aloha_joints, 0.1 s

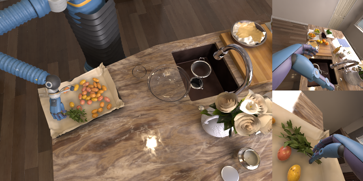R joints 72 111 -91 122 40 -66 92, 395 -791 952, 5 -9 -99, 47 -88 10, 16, tips 14 20 145, 23 52 143, 6 50 142, -11 49 138. L joints 84 19 -37 96 36 -113 123, 817 65 1467, 56 -58 -59, -50 -80 32, 116, tips 15 27 139, 23 -111 142, 6 -111 142, -11 -112 137. Torso joints 428. Camera 997 -831 2027, -25 34 -91, 85 52 -4
[1.465, 0.323, -0.639, 1.676, 0.620, -1.968, 2.151, 1.00, 0.015, 0.027, 0.139, 0.023, -0.111, 0.142, 0.006, -0.111, 0.142, -0.011, -0.112, 0.137, 1.263, 1.930, -1.589, 2.130, 0.690, -1.147, 1.602, 0.14, 0.014, 0.020, 0.145, 0.023, 0.052, 0.143, 0.006, 0.050, 0.142, -0.011, 0.049, 0.138, 0.428]

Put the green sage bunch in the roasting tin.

[1.465, 0.323, -0.639, 1.675, 0.620, -1.968, 2.150, 1.00, 0.015, 0.027, 0.139, 0.023, -0.111, 0.142, 0.006, -0.111, 0.142, -0.011, -0.112, 0.137, 1.263, 1.930, -1.589, 2.130, 0.690, -1.147, 1.602, 0.32, 0.014, 0.009, 0.144, 0.023, 0.068, 0.142, 0.006, 0.065, 0.142, -0.011, 0.062, 0.137, 0.428]
